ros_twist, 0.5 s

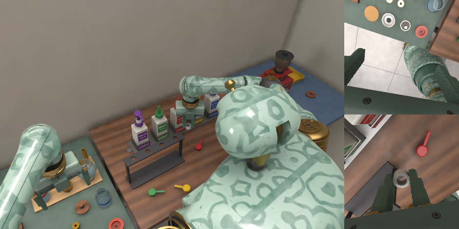R 493 -194 159, 0 0 -100, -60 -80 0, 24. L 388 339 329, 0 0 -100, -1 -100 0, 110. Base. Camera -65 345 993, 55 -44 -71, -61 -79 2

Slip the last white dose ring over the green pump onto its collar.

right_twist: {linear: {x: 0.206, y: 0.091, z: 0.150}, angular: {x: 0.00, y: 0.00, z: 0.00}}
right_gripper: {position: 0.020}
left_twist: {linear: {x: 0.000, y: 0.000, z: 0.000}, angular: {x: 0.00, y: 0.00, z: 0.00}}
left_gripper: {position: 0.110}
cmd_vel: {linear: {x: 0.000, y: 0.000}, angular: {z: 0.000}}
